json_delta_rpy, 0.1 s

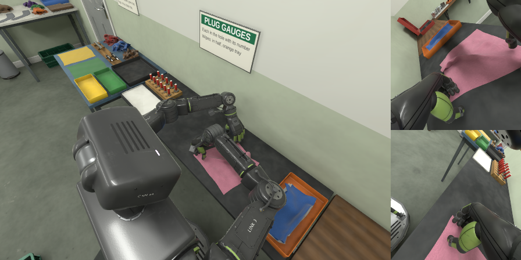R 376 178 19, -1 -20 -98, -1 98 -20, 31, tips 15 24 124, 21 70 125, 4 70 125, -12 70 121, -28 72 110. L 571 158 17, 0 9 -100, 14 99 9, 32, tips 15 -23 124, 21 -70 125, 4 -71 125, -13 -71 122, -28 -73 109. Base. Camera 46 -208 794, 41 52 -75, 78 -63 -1

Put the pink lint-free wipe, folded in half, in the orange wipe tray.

{"right": {"grip": 0.36}, "left": {"position": {"x": -0.1, "y": 0.3, "z": 0.1}, "grip": 0.33, "middle": {"middle_x": 0.5, "middle_y": -1.0, "middle_z": 0.0}}}
